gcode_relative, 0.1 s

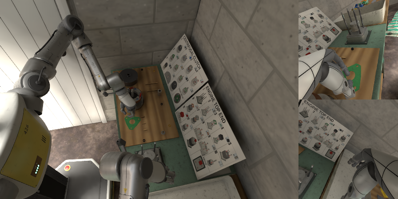R 554 -96 310, 0 0 -100, 100 0 0, 104, tips 9 -10 133, 25 112 135, 7 113 135, -11 113 131. L 439 318 57, -12 -15 -98, -78 62 0, 4, tips 17 -36 122, 19 -65 124, 7 -47 80, -11 -43 71. Base. Camera 511 -262 1041, 6 57 -82, 100 -7 2

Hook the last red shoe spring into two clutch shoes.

T2 G91 G1 X9.7 Y12.8 Z12.3 A1.5 B1.0 C3.5 S3.6
